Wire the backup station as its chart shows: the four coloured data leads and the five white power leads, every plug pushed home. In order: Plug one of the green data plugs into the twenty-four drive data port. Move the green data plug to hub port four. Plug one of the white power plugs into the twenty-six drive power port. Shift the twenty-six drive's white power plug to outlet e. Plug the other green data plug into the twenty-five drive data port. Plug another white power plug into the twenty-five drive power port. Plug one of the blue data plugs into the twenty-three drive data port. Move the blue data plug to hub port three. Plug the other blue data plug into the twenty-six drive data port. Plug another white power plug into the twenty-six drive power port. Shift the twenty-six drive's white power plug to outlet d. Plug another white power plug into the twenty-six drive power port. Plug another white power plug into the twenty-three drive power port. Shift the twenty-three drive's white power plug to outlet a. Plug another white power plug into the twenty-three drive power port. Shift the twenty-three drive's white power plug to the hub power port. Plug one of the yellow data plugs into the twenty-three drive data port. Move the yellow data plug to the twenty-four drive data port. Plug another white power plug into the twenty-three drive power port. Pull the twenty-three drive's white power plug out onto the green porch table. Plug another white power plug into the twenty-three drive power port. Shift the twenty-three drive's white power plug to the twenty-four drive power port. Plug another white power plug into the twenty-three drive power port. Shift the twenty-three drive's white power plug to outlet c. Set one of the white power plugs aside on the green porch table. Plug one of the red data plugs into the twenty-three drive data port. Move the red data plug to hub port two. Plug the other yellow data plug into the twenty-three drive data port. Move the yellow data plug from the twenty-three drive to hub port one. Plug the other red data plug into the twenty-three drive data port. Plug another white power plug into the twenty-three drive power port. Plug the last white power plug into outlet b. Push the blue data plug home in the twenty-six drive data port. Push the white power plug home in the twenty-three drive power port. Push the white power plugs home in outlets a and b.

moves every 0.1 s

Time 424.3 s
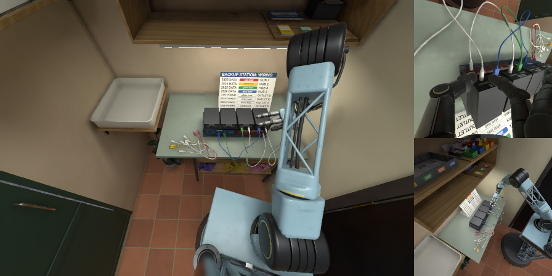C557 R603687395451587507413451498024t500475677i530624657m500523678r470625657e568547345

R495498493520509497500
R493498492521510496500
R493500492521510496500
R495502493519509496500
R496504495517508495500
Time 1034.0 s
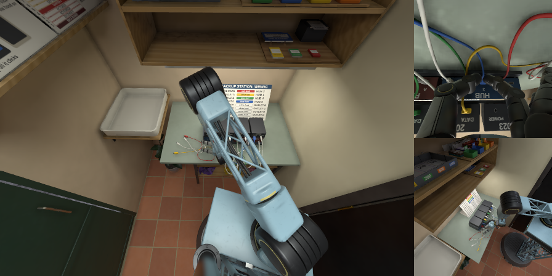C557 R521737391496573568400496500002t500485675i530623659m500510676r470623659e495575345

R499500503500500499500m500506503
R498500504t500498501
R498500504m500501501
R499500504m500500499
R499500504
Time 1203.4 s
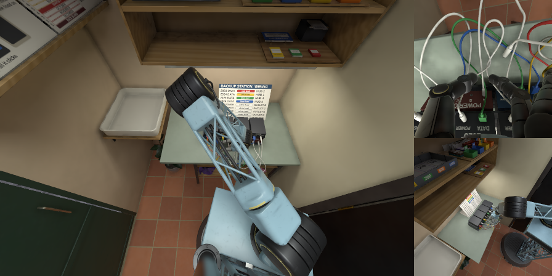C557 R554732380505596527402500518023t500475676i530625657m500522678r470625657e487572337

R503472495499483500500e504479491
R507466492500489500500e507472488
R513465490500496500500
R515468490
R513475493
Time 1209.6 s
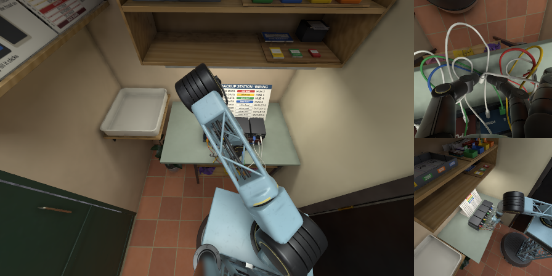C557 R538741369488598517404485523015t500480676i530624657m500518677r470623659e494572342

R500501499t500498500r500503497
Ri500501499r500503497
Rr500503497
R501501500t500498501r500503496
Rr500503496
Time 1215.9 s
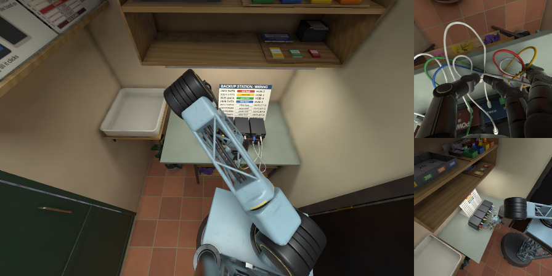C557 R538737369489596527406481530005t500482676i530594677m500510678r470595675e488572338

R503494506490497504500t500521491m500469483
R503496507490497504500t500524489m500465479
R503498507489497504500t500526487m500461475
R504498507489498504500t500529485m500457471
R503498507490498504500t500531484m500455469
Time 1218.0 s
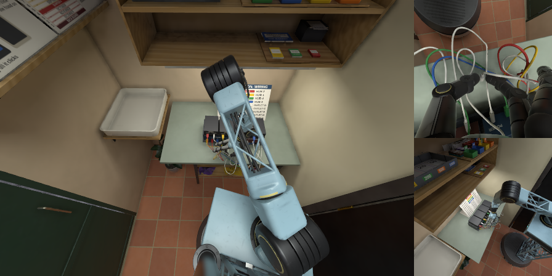C557 R540738374475596489406479528014t500480676i530617663m500517678r470619662e512571351

Rt500498500i500507494m500503500r500513488
Ri500503497m500499500r500509491
Rt500501500m500498500
hold
Rr500501499
Rr500499501
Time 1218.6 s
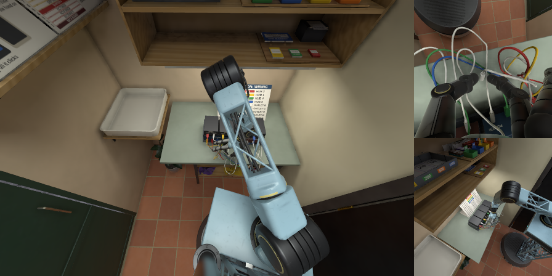C557 R540738374475596489406479528017t500479676i530624657m500519678r470630651e512571351

Rr500498502
Rr500498502
Rr500498502
Rr500498502
Rr500498502
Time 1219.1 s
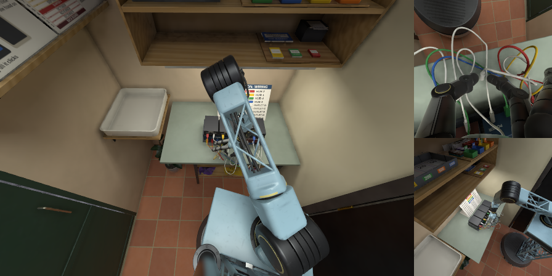C557 R540738374475596489406479528017t500479676i530624657m500519678r470626655e512571351

R500500499503502499500
R499502498506504497500r500499501
R498503496507505496500
R497503496508506495500
R497503497506505496500
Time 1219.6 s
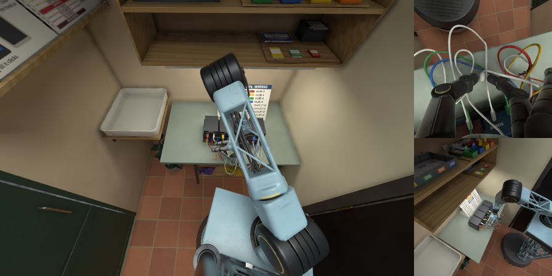C557 R540739373479598499407481532017t500479676i530624657m500519678r470625657e511568349

R497504497
R498505498
hold
hold
hold
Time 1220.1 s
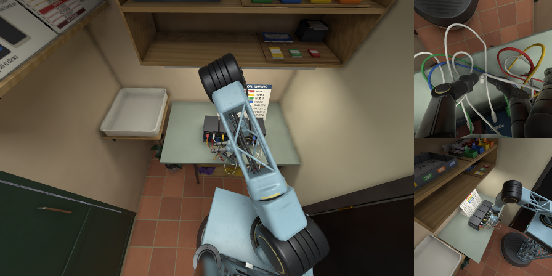C557 R539741372481598502408481534017t500479676i530624657m500519678r470625657e510568349

hold
R500501499504503503500
R500502497507505506500
R501502497506505505500
hold
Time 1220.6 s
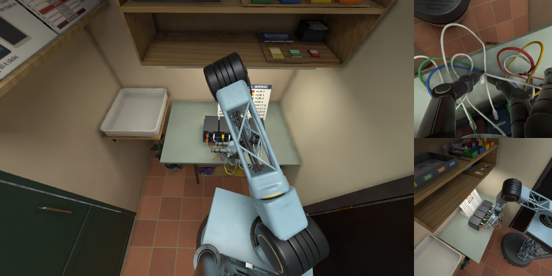C557 R539741372476597509411474537016t500479676i530624657m500519678r470625657e514568351

hold
hold
R501501500500500500500
Rt500499500
hold
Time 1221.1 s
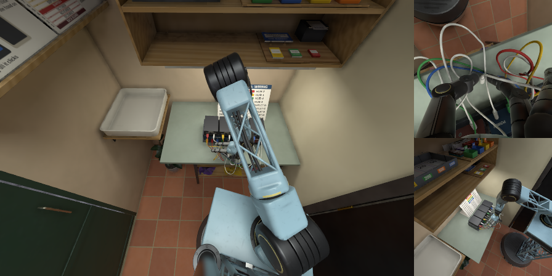C557 R539741372476597510411474537016t500480676i530624657m500519678r470625657e514568351

hold
R500500500t500503500m500497500
Rt500504500m500495500
Rm500495500
Rt500499500m500494500
Rm500493499
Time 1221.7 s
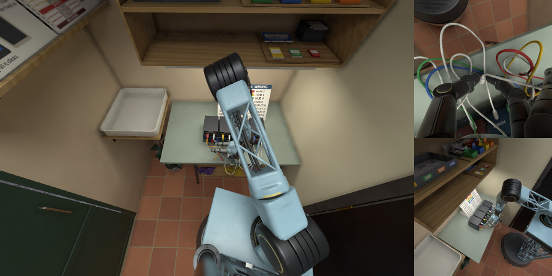C557 R539741372476597510411474537012t500482676i530624657m500517679r470625657e514568351

Rm500493499
Rm500492499
Rm500492499
Rm500492499
Rm500491498
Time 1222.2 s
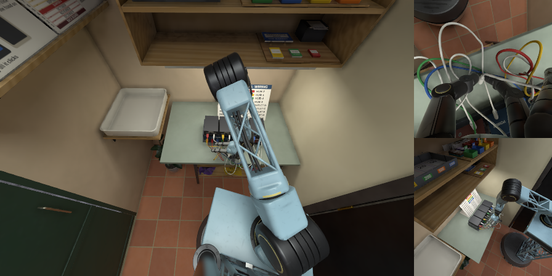C557 R539741372476597510411474537010t500479676i530624657m500512680r470625657e514568351

Rt500511496i500497503m500479490r500497503
Rt500523490i500494505m500463478r500493506
Rt500532484i500493506m500452466r500493506
Ri500492506m500454467r500492506
Ri500492506r500492506
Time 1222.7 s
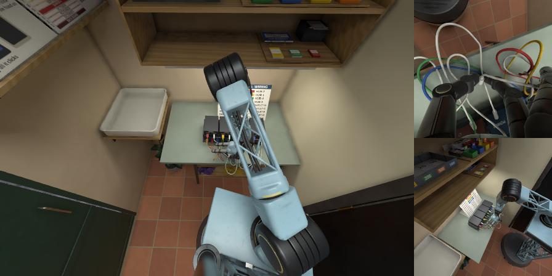C557 R539741372476597510411474537004t500482675i530618662m500509679r470618663e514568351

Ri500492506r500492506
Ri500492505r500492505
Ri500492505r500492505
Ri500492505r500492505
Ri500492505r500492505
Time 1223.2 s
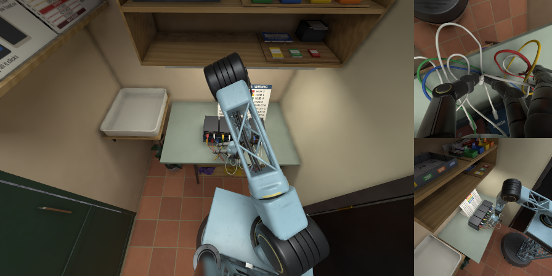C557 R539741372476597510411474537004t500482675i530607669m500509679r470610668e514568351

Ri500492505r500492505
Ri500492504r500492505
Rr500492504
hold
Ri500497501
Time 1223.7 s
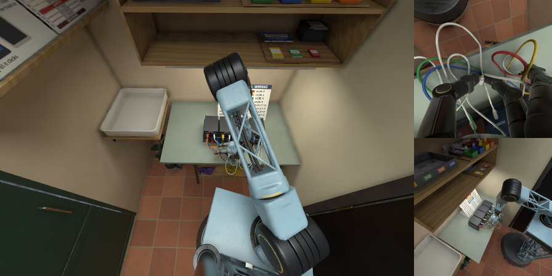C557 R539741372476596510411474537004t500482675i530597675m500509679r470602673e514568351

R501499500r500493503
R501496500
R500492500
R500487500
R500488500
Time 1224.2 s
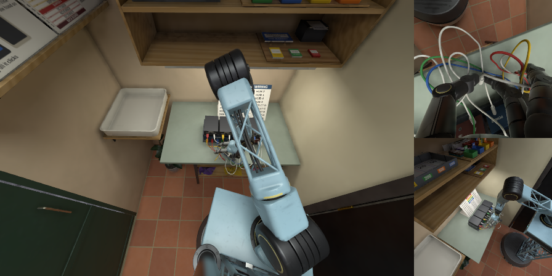C557 R539737372476597510411474537004t500482675i530595676m500509679r470597675e515565349

R500493500
R500498500
hold
hold
hold
R500488500e498490493
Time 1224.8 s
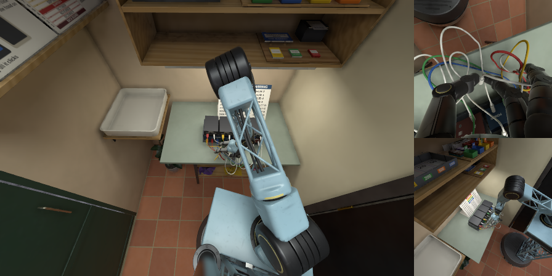C557 R539736372476597510411474537004t500482675i530595676m500509679r470596675e515563348

R500476500
R500468500
R501471500
R501482500
hold
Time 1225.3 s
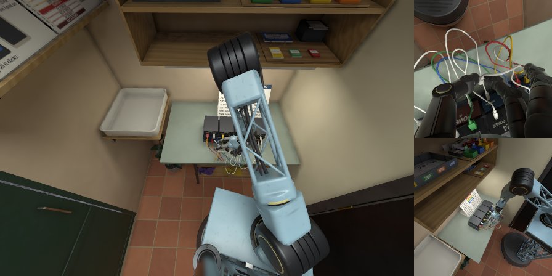C557 R539724372476597510411474537004t500482675i530595676m500509679r470595676e516552341

hold
hold
hold
Ri500509496r500508496
Ri500518490r500518490
Ri500518490r500518489
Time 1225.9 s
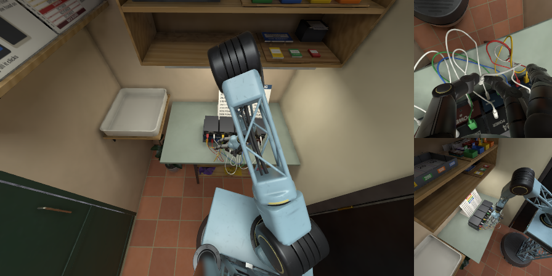C557 R539724372476597510411474537004t500482675i530602673m500509679r470602672e516552341

Ri500517488r500517488
Ri500516488r500514489
Ri500513490r500510493
hold
Rr500504497
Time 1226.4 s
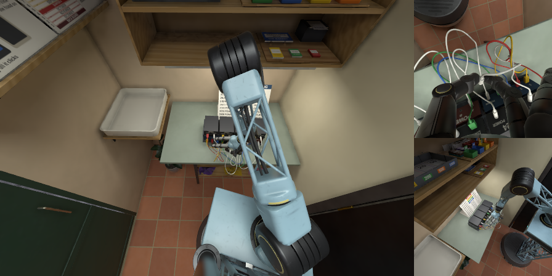C557 R539724372476597510411474537004t500482675i530626656m500509679r470624658e516552341

hold
hold
R504497501502498497500
R508495502505497495500
R512493503507495493500
R515492503508494491500
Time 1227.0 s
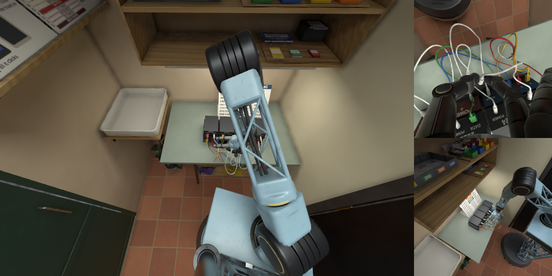C557 R542722373481597515408477532004t500482675i530625657m500509679r470626656e515550339

R518493503510493490500
R520494503511493490500e469508490
R523496502512493489500e461518492
R524499502513492489500
R525502501514492489500
